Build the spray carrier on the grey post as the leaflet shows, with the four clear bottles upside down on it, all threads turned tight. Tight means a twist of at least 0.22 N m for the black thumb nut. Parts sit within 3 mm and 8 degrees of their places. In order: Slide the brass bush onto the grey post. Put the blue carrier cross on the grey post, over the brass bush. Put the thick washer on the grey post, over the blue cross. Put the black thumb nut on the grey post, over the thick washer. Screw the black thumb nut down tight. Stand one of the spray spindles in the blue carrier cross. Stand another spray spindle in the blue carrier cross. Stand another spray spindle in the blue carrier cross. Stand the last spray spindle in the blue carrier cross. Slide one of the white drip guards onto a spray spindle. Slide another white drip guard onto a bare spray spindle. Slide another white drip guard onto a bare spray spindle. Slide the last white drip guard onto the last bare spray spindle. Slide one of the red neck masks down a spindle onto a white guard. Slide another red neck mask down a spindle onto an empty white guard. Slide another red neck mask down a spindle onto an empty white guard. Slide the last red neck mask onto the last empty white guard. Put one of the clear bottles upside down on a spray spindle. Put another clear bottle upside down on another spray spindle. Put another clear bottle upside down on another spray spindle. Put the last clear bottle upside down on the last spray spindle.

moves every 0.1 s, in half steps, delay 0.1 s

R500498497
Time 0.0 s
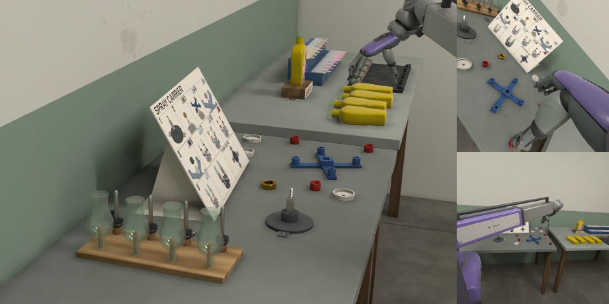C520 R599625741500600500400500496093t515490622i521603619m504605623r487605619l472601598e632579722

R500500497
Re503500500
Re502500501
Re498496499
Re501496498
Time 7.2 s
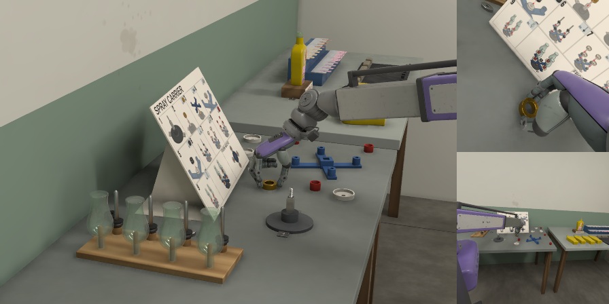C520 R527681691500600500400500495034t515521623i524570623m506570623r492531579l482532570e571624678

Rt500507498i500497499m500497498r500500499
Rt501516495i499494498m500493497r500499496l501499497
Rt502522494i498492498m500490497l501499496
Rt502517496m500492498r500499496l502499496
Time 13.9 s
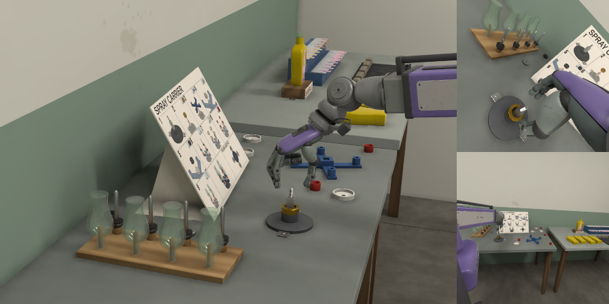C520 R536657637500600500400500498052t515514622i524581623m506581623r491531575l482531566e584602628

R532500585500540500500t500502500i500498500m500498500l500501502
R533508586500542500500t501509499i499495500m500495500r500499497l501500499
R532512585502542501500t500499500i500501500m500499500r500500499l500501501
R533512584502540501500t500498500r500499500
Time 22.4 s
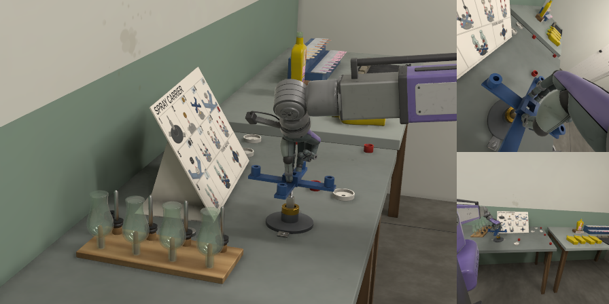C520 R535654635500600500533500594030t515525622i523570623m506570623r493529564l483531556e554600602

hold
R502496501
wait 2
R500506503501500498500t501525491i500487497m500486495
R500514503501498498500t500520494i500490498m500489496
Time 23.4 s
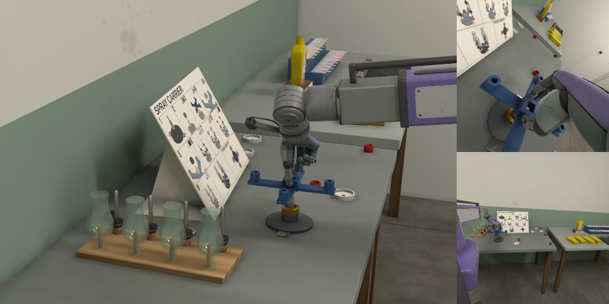C520 R535657636501600501532499595031t514524622i524570623m506570623r493529564l483531556e554603602

R502526501t501510497m499494498
R502514501t501509498i500497500
R503508500t501508498m500495498
R503506500r499500499
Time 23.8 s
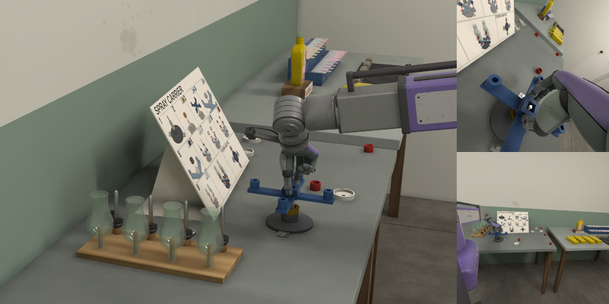C520 R535662636501600501532499595032t514523622i524570623m506570623r493529564l483531556e554607602

hold
Rl501500502
Rm499495499r500501500
hold
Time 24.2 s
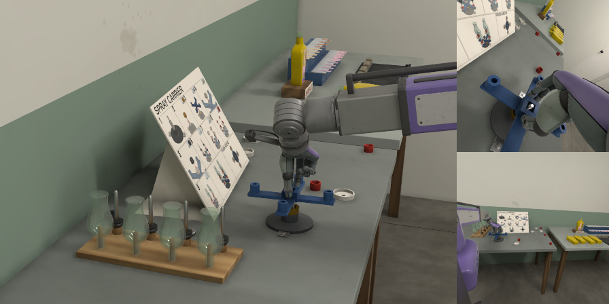C520 R536663636501600501532499595032t514523622i524570623m507571623r492529564l483531556e554608602

Rt501508498
R500506500500502500500
R500520500500508500500
R502528501500510500500t500504499i500498499m500498499r500500499l500500501
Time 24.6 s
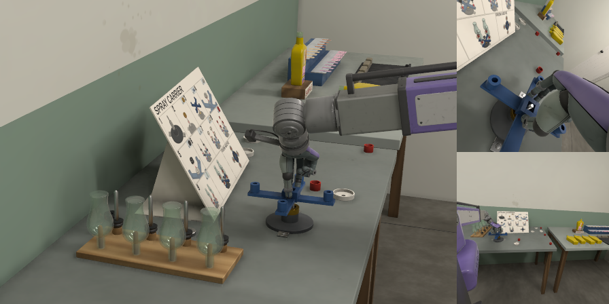C520 R535664636501600501532499595032t514523622i524571623m506571623r492529565l483531557e554608602

R502522501t499500500i500499500m501500500r500499500l500500499
R503510500t500499500i500501500m500501500r499500500l500500499
Rr500501500l501500500
Rt500499500i500501500m499501500r500501500
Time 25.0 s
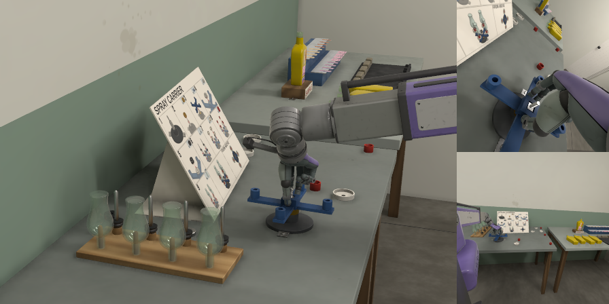C520 R535668636501600501536499593034t514522622i524571623m506572623r492529565l483531557e552612603

Rt500499500i500502500m500502500l500500501
Rt500495500i500505500m500505500l500500501
Rt501497500m500503500r499500508l500500507
Rt501505500i499493500m500494500r499502513l499502513
Rt501506500i499493500m500494500r499502511
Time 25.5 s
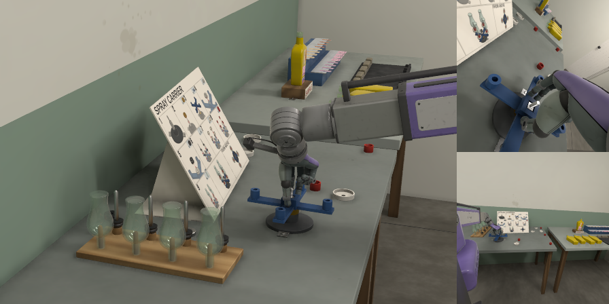C520 R536668636501600501536499593042t514519622i524576623m506576623r492530567l483530558e552612602

Rt500506500i500492500m501494500
Rt500501499m500498499
Rt501506498i500494499m500496498r500499498l501500499
Rt501507498r500499496l501499496
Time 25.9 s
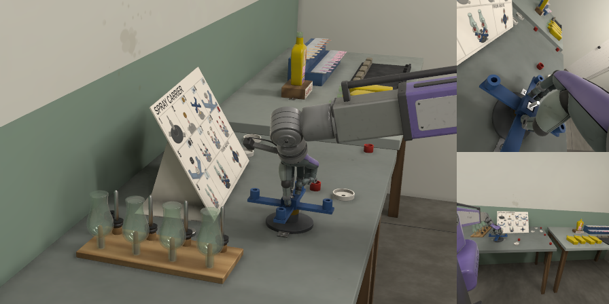C520 R536668636501600501536499593034t515522622i524570624m506571624r491532578l482532570e552612603

Ri499495499m500496499l502499496
R500498500r500499496l501499496
Rr500499496l501499496
Rr500499496
R500498500500498500500r500499496l501500497
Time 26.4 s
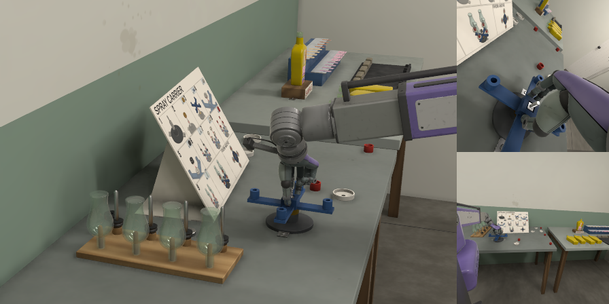C520 R536668636501600501536499593033t515523622i524570623m506571623r492530573l483531564e552612603

Rt502507499r500499496
R501498498500496500500
Rt502506499
Rt501503500i500498500m500498500r500500499
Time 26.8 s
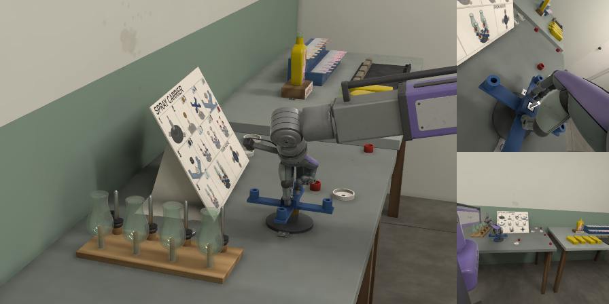C520 R535668636501600501535499594032t515523622i524570623m506571623r492529569l483531561e553612602

Rt499500500i500499500m500499500r500500501l500500501
Rt499499500i500501500m500501500
Rt499499500
Rt500498500i500501500m500501500
Rt500498500i500501500m500502500
Rt500495500i500505500m500506500r500500501l500500501
Rt500494500i499508500m500506500r500501503l500500504
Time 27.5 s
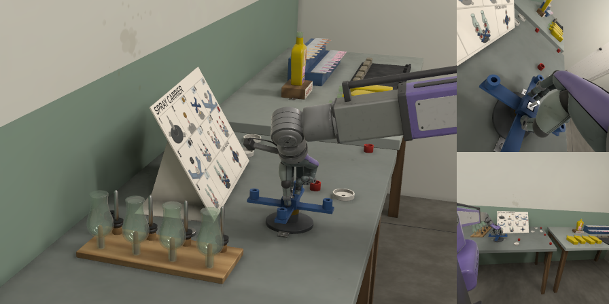C520 R535668636501600501534499594037t515521622i524572623m506574623r492529570l483531562e553612602

Rt500496500l500501506
Ri499503500r500501503
Rr499501503l500501505
Rm500500499r499501503l500501502
Rr499501503l500501502
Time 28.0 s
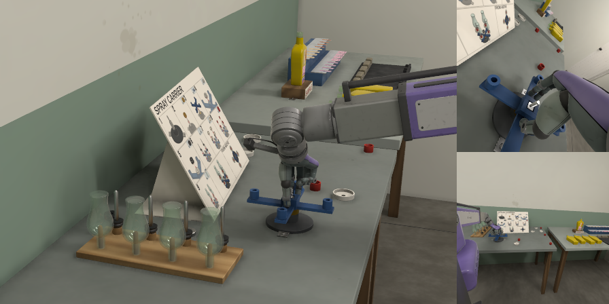C520 R536668636501600501534499594048t514516622i523579623m506579623r491531577l482532568e553612602

Rl500501502
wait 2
Rt501502500i500505499m500499500l500500501
Rt501505500i500502499m500496500
Ri500501499
Rt500503500i500495500m500496500
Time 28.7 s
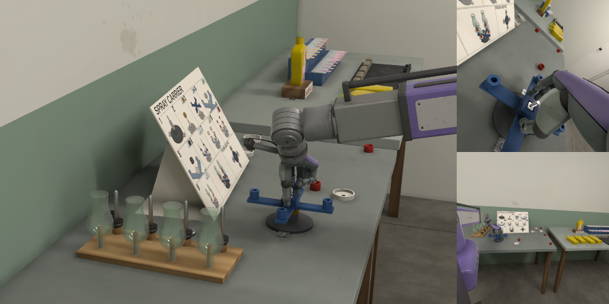C520 R536668636501600501534499594048t515517622i523582623m506578622r491531578l482532570e553612602

Rt500503500i500493500m500496500
Rt500503500m500496500
Ri500495500m500496500
Rt500503500i500496500m500496500
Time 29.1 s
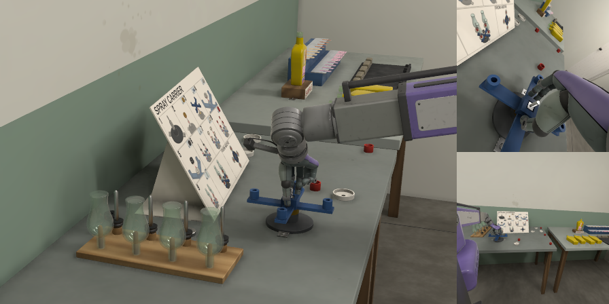C520 R536668636501600501534499594038t515521622i523576623m506573623r491531578l482532570e553612602

Rt500504500m500501500
Rt500499500i500497500
Ri500497500
Rt500501499i500502500
Rt500507499i500499500m500497500r500499498l501500500
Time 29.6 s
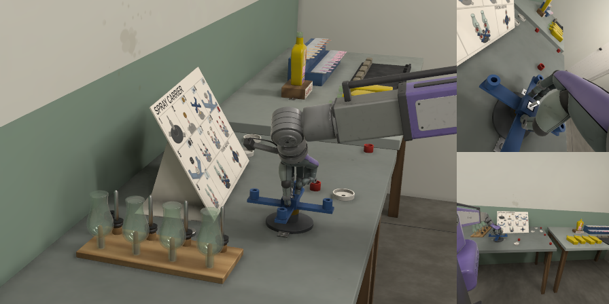C520 R536668636501600501534499594035t515522622i523572623m506573623r491531578l482532570e553612602

Rt500508499r501499496l501500497
Rt500507499l502499496
Rt500506499i500497500m500496499r500499496
Rm500495499r500499496l501499496
Rr500499496
Rr500499496l501500497
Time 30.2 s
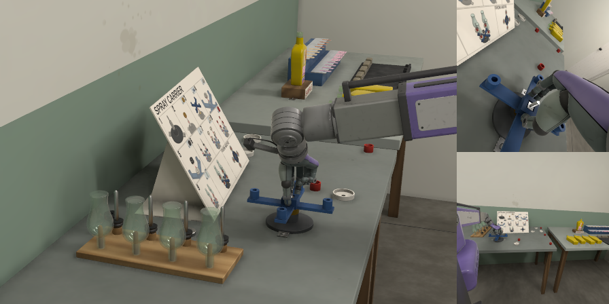C520 R536668636501600501534499594033t515524622i524572623m507572623r492530574l483531565e553612602

R502500501500504500500r500499496
R502500501500506500500
R502500501500506500500
Rt500505499i500498500m500497499
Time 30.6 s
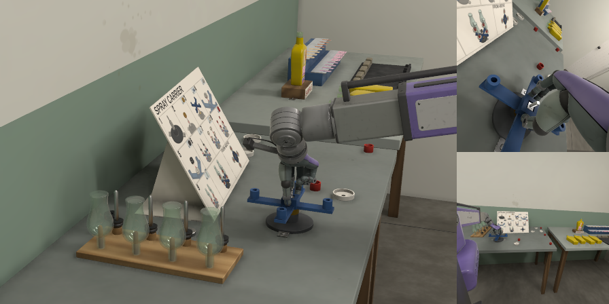C520 R536668636501600501537499593033t515524622i524572623m507572623r492529571l483531562e552612602

Rt500501500i500499500m500499500r500500499
Rt500499500i500501500m500501500r500500501
hold
Rt500499500i500502500m500501500
R500498500t500499500m500501500
Rt500496500i500504500m500504500
Rt500493500i500506500m500507500r500501502l499500502
Rt500494500m500505500r500501503l499501506
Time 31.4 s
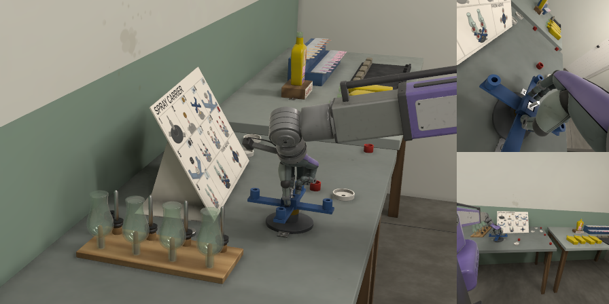C520 R535668636501600501537499593038t515522622i524574623m507574623r492529572l484531562e552612603

Rr499502504
Rr499501503l500501505
Rr499501503
Rl500501502
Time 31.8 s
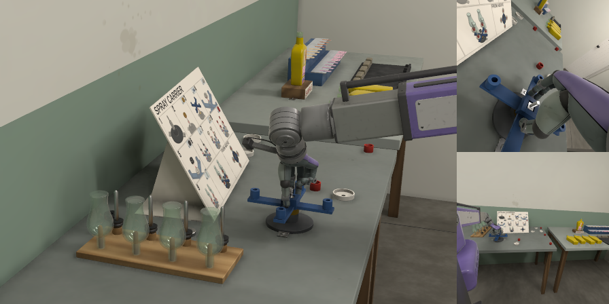C520 R535668636501600501537499593048t515516622i524579623m507579623r491531576l482532568e552612603

Rl500501502
Rl500501502
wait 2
R502490501
R502480501
R502464501
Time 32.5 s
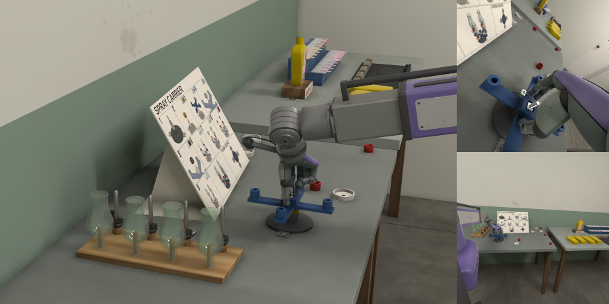C520 R535666636501600501537499593049t515516622i524579623m507579623r491531578l482532570e552611603

R500452500
R501444498
R501444498
R502462501
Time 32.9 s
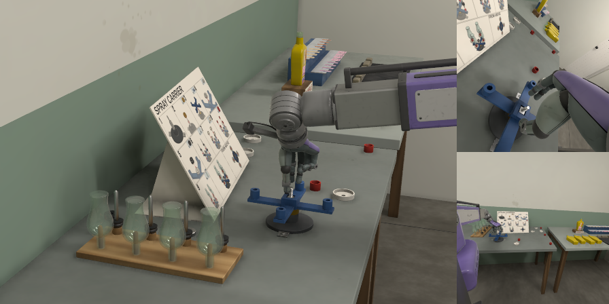C520 R535658636501600501537499593049t515516622i524579623m507579623r491531578l482532570e552605602

R502484501
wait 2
Ri499501500m499499499
Rt500494501i498507500m499490496
Rt500485501i495516498m498474487
